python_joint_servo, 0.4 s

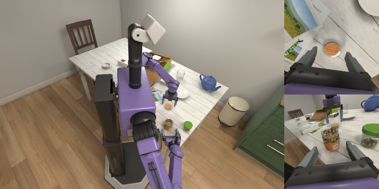R joints 20 67 106 123 143 22 -123, 295 -44 43, 12 95 -28, 99 -13 1, 91. L joints 60 66 96 129 37 98 102, 361 212 47, 0 0 -100, 92 -39 0, 91. Torso joints 734. Base. Camera -16 -579 966, 13 70 -70, 99 -14 4
right.servo_j([0.343, 1.162, 1.857, 2.155, 2.503, 0.379, -2.145])
right.gripper.move(0.091)
left.servo_j([1.043, 1.147, 1.675, 2.259, 0.644, 1.704, 1.782])
left.gripper.move(0.091)
torso.move(0.734)
base.move(0.000, 0.000, 0.000)

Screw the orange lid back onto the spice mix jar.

right.servo_j([0.454, 0.984, 1.731, 2.074, 2.417, 0.259, -1.997])
left.servo_j([0.987, 1.120, 1.636, 2.204, 0.604, 1.620, 1.814])
